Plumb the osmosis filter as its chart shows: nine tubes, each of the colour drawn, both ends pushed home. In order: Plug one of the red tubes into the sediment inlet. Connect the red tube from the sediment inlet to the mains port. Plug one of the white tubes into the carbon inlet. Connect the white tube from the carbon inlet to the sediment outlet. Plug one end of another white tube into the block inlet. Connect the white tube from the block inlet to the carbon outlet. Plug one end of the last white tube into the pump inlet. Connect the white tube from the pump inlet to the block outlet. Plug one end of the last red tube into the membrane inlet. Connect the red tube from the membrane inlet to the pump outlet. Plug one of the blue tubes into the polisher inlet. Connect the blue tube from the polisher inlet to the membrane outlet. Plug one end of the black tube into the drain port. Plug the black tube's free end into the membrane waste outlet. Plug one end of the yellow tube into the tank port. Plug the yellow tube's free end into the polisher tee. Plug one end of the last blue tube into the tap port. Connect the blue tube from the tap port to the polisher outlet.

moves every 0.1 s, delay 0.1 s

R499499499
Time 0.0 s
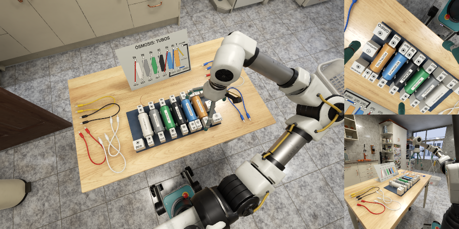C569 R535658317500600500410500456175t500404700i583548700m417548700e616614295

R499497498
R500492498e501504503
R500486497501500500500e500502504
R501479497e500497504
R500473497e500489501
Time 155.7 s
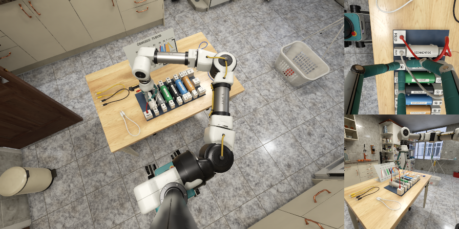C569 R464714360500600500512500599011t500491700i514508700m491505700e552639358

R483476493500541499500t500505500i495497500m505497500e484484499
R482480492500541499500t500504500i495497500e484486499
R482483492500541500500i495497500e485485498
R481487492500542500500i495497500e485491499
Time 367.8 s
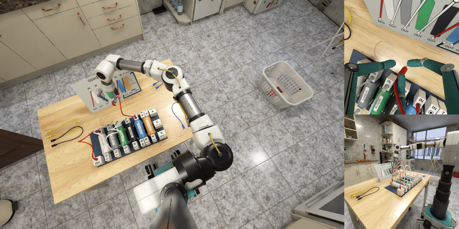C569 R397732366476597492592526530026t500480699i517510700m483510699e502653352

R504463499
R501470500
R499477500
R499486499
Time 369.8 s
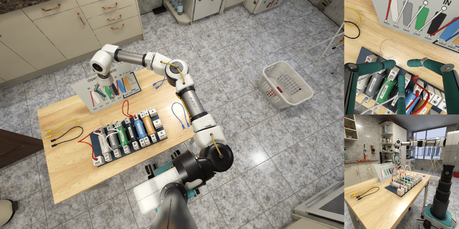C569 R399717365476597492592526530027t500480699i517510700m482510700e504645353

R503512493497501495500
R507525488494502491500
R512542482491503485500
R516552480490503482500
R522559479489503480500
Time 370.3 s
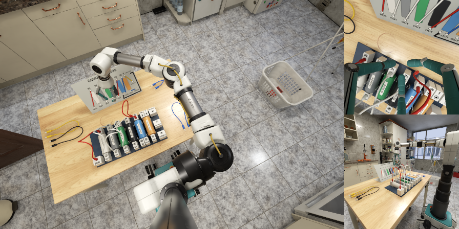C569 R402726361486598486595517526027t500480699i517510700m482510700e498651351

R525563481489503479500
R526559487491504480500
R524552492492503482500
R520538496494502486500
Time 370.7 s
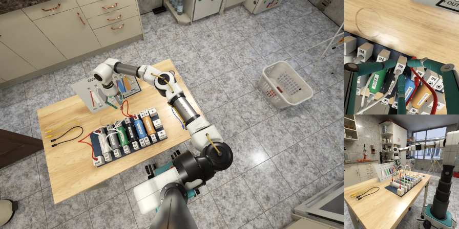C569 R411744356506597475598500522027t500480699i517510700m482510700e491660346

R515526497496501490500
R509514498498501494500
hold
hold
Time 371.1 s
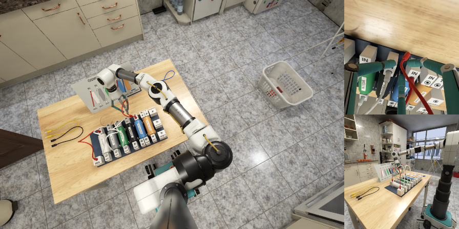C569 R417755355518593468597488520027t500480699i517510700m482510700e484669340

hold
hold
R502507496498499501500
R504516494495498502500
R506522493494498503500
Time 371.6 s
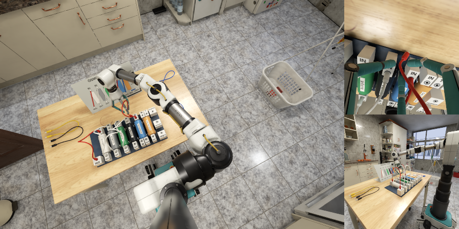C569 R418757354518593467597488521027t500480699i517510700m482510700e484671340

R505522493495499503500
R504517493
R503511493
R501505495499500500500
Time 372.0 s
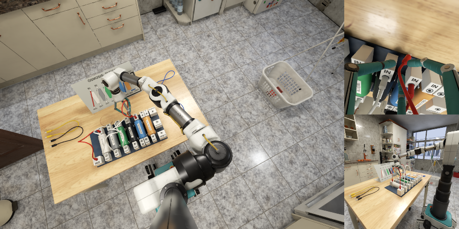C569 R419763352516591462597492523027t500480699i517510700m482510700e485675340

R501502497
hold
Rt500502500i497499500m502499500
Rt500504500i495498500m504498500
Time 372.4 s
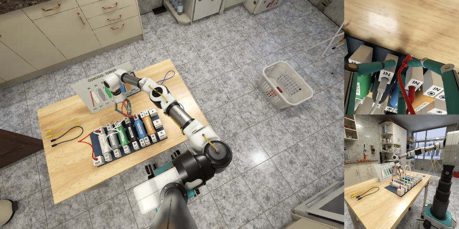C569 R420765351516591462597492523027t500480699i517510700m482510700e485676340

Rt500504500i495497500
Rt500504500i496497500m504498500
Rt500504500i496497500m504497500
Rt500504500i496497500m504497500
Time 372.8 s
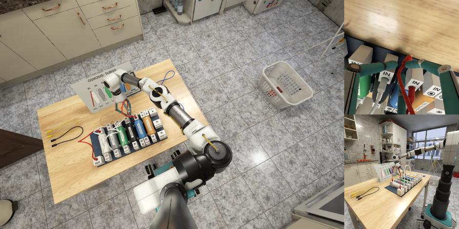C569 R420765351516591462597492523017t500484699i512507700m486508699e485676340

Rt500504500i495498500m504497500
Rt500504500i495498500m504498500
Rt500504500i495498500m504498500
Rt500505500i495497500m504498500
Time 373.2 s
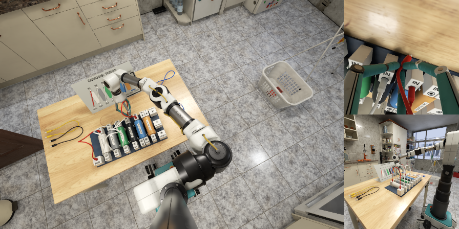C569 R420765351516591462597492523006t500489699i507505700m491505700e485676340

Rt500505500i494496499m505497500
Rt500506500i493495499m505497500
Rt500502499i492495498m506496499
Rt500506498i493495497m506496498
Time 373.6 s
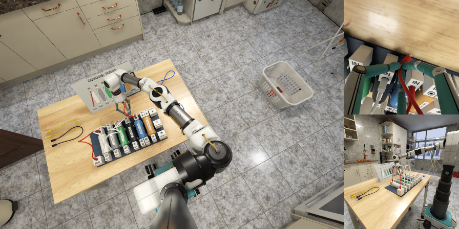C569 R419765351516591462597492523004t500491701i506504701m492504701e485676340

Rt500513495i485490492m515492493
Rt500520492i477487488m522488489
Rt500522491i474485486m525486487
Ri475485487m524485488
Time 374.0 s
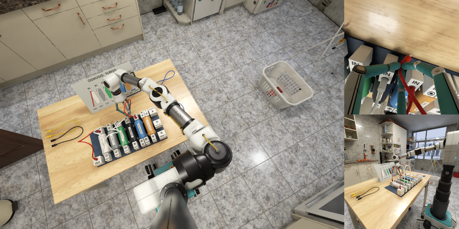C569 R420765351516591462597492523001t500491700i505504701m495504700e485676340

hold
hold
hold
hold
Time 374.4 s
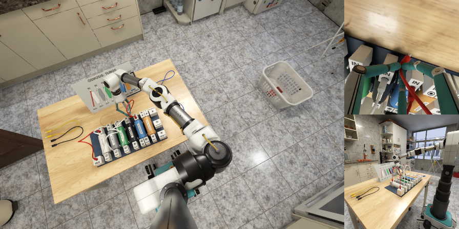C569 R420765351516591462597492523001t500492700i505504701m495504700e485676340

hold
Rt500518493i477486488m520487490
Rt500507496i490493493m508494494
Rt500494499i505502498m494502499
Rt500489500i512506499m488505500
Rt500488501i514507500m486506501
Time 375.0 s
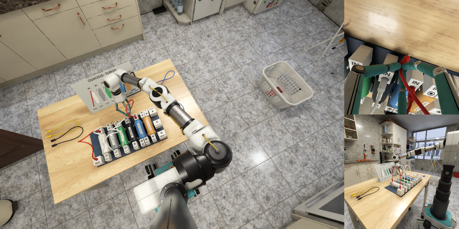C569 R420765351516591462597492523003t500491699i506504699m494505699e485676340

Ri510505501m491504501
Rt500498500i503502500m497501500
Ri499500500m501500500
R499494501t500501500
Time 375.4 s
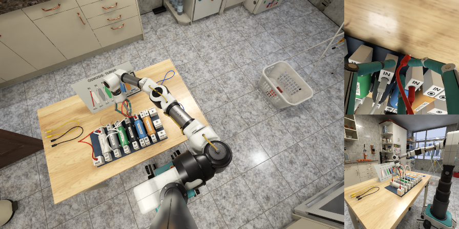C569 R420765351516591462597492523029t500479700i518510700m482510700e485676340

R497484505
R495473509
R494464512
R493460513
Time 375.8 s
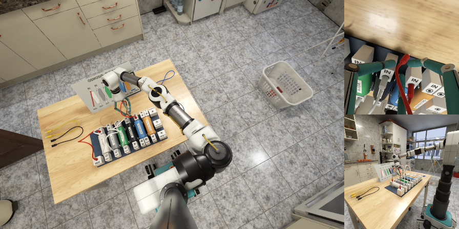C569 R419761353516591462597492523027t500480700i517510700m483510700e484674339

R493458515
R494462513
R496472509
R498482504e479497480
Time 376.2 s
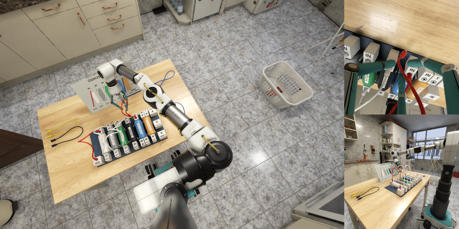C569 R416748359516591461597492522027t500480700i517510700m483510700e477669336

R500490501e486502484
R501492499e494504492
R502492500e501506498
R501493499
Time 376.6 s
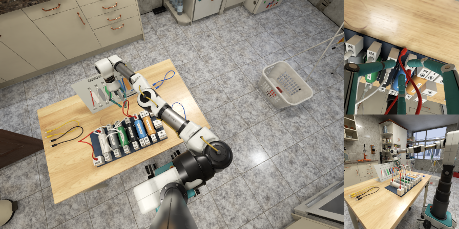C569 R415744361516591461597492523027t500480700i517510700m483510700e472668331

hold
hold
hold
hold
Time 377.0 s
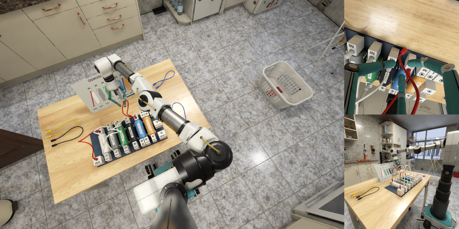C569 R415743361516591462597492523027t500480700i517510700m483510700e472669331

hold
hold
hold
R503498497e503498503
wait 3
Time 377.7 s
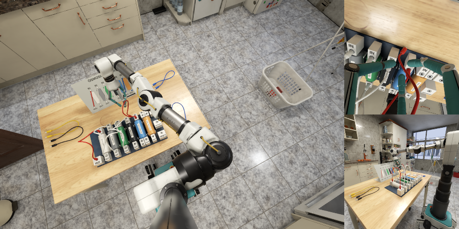C569 R416742361516591462597492523027t500480700i517510700m483510700e473669331

hold
R502507492501504498500e508496508
R501515487502508496500e513494512
R501523483503511495500e515498514
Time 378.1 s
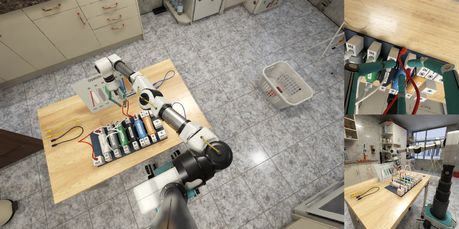C569 R416744361517591462597491521027t500480700i517510700m483510700e474668332

R502528482503512495500e513505511
R503529483502509497500
R505529485501506498500
R507528487
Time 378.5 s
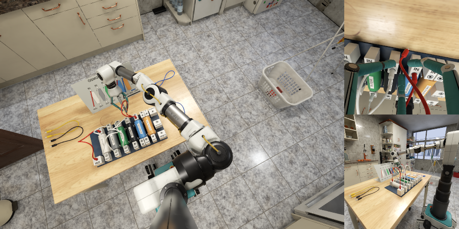C569 R416753356517591462599485508027t500480700i517510700m483510700e479667337

R507526488
R506521490
R505517491
R503512493
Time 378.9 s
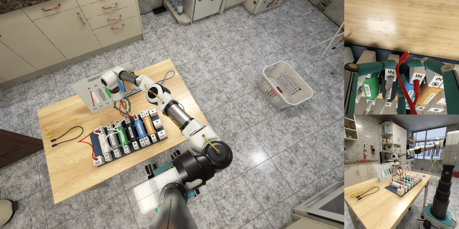C569 R418762352517591462599485507027t500480700i517510700m483510700e482670339

R502508495
R501504497
hold
hold
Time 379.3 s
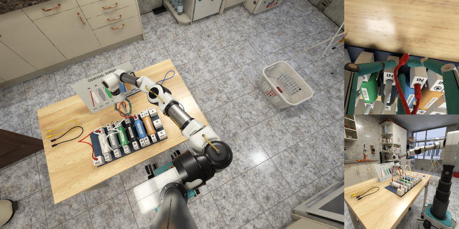C569 R419765351517591462599485507027t500480700i517510700m483510700e483672339

Rt500503500i498498500m503498500
Rt500505500i496497500m505497500
Rt500505500i496497500
Rt500505500i495498500m505497500
Rt500505500i495498500m505497500
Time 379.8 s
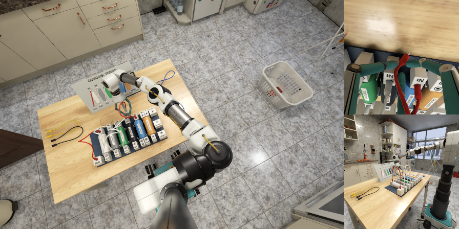C569 R419765351517591462599485507018t500485700i514508700m487508700e483672339

Rt500505500i495498500
Rt500505500i496497500m505497500
Rt500505500i496497500m505497500
Rt500506500i496497500
